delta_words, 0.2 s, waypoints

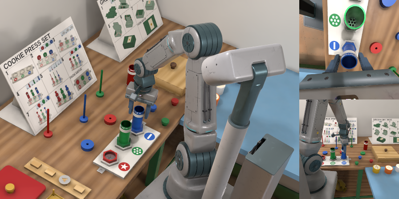R 130 1263 1378, 0 100 0, -95 0 30, 53. Base. Camera 1367, 9 65 75, 99 -13 0

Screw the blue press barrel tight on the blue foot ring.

R right 0 ccw 2 B500500500
